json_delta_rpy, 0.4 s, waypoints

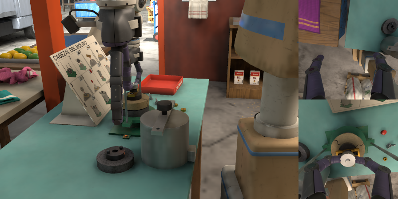R 431 -255 143, 0 0 -100, -35 -94 0, 28, tips 0 -24 130, 0 22 130. L 392 339 329, 0 0 -100, 0 -100 0, 126, tips 0 75 146, 0 -74 147. Base. Camera 323 855 522, 4 -93 -36, -100 -4 -3

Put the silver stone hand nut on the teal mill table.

{"right": {"position": {"x": 1.3, "y": -0.5, "z": 0.5}, "rotation": {"roll": 0.2, "pitch": 0.0, "yaw": 51.9}, "grip": 0.11, "thumb": {"thumb_x": 0.0, "thumb_y": 6.6, "thumb_z": -2.6}, "index": {"index_x": 0.0, "index_y": -9.7, "index_z": -4.2}}, "left": {"position": {"x": -0.2, "y": -0.2, "z": -0.2}, "rotation": {"roll": 0.1, "pitch": 0.0, "yaw": 0.0}}}
